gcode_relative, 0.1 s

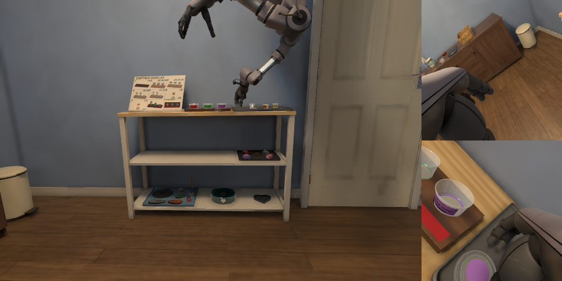R 119 -361 844, -1 -2 -100, 22 -97 2, 61, tips 15 9 125, 24 85 125, 5 85 125, -11 40 66, -27 38 60. L 346 287 1141, 0 0 -100, -100 0 0, 96, tips 15 12 123, 26 -105 124, 5 -106 125, -16 -106 122, -40 -102 103. Base. Camera 278 1209 913, 3 -98 -20, -100 -2 -2

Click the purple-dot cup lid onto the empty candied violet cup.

T1 G91 G1 X-0.4 Y0.7 Z-4.4 A0.0 B0.0 C0.0 S61.6
